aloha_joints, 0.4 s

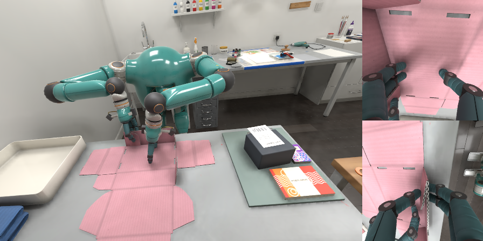R joints 107 67 -62 125 -98 85 82, 480 -114 841, 25 12 -96, -97 0 -25, 8, tips 0 -11 143, 12 14 145, -12 14 145. L joints 118 40 -74 80 -80 79 64, 556 -30 821, -4 -25 -97, 100 -1 -4, 66, tips 0 42 145, 12 -41 147, -12 -41 147. Torso joints 331. Base. Camera 1044 119 1293, -83 -2 -56, 4 99 -9
[2.052, 0.706, -1.290, 1.401, -1.400, 1.382, 1.125, 0.52, 0.000, 0.042, 0.145, 0.012, -0.041, 0.147, -0.012, -0.041, 0.147, 1.859, 1.178, -1.086, 2.182, -1.713, 1.490, 1.425, 0.06, 0.000, -0.011, 0.143, 0.012, 0.014, 0.145, -0.012, 0.014, 0.145, 0.331, 0.000, 0.000, 0.000]

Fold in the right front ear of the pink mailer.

[2.043, 0.707, -1.296, 1.408, -1.409, 1.372, 1.127, 0.55, 0.000, 0.044, 0.145, 0.012, -0.044, 0.148, -0.012, -0.041, 0.147, 1.860, 1.177, -1.086, 2.178, -1.712, 1.490, 1.422, 0.00, 0.000, -0.005, 0.142, 0.012, 0.007, 0.144, -0.012, 0.008, 0.144, 0.330, 0.000, 0.000, 0.000]
